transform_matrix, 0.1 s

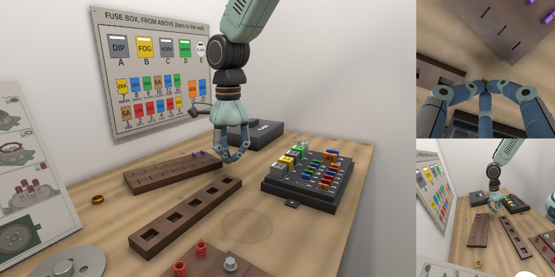R 446 -193 52, 0 0 -100, -30 -95 0, 6, tips 0 -11 145, 9 5 145, -10 5 145. Base. Camera 241 308 282, 44 -84 -31, -89 -45 -4
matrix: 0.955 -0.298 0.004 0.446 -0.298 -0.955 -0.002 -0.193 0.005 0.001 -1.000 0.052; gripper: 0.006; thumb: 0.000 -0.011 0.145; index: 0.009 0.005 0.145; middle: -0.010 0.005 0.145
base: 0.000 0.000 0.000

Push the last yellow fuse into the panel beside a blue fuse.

matrix: 0.956 -0.293 0.004 0.446 -0.293 -0.956 -0.002 -0.193 0.004 0.001 -1.000 0.085; gripper: 0.000; thumb: 0.000 -0.007 0.144; index: 0.004 0.002 0.143; middle: -0.005 0.003 0.143
